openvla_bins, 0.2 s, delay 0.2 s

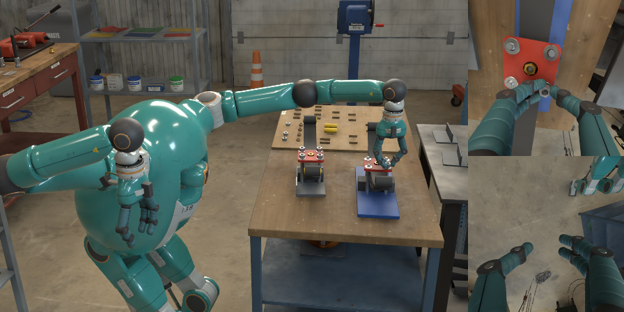R -209 171 1225, 3 91 41, 42 -39 82, 40, tips 0 -29 145, 12 28 146, -12 28 146. L 486 19 1760, 4 91 42, 100 -1 -7, 7, tips 0 13 145, 12 -8 146, -12 -13 146. Base. Camera 886, -4 -91 -41

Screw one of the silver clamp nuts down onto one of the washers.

128 128 128 128 128 128 82 128 128 128 128 128 128 128 128 128 127 128 127 131 203 162 0 128 128 128 128 128 128 128 128 128 128 128 128
